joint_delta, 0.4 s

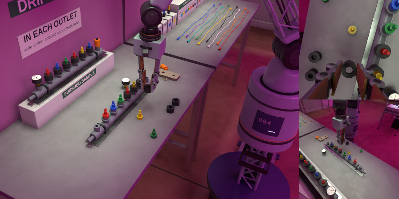R joints 59 30 122 -1 29 -65, 345 -539 119, -1 0 -100, 11 -99 0, 35. Torso joints 132. Base. Camera 1437 -3 919, -73 -35 -59, -46 89 4

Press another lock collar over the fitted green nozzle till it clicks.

R468522389509586524492
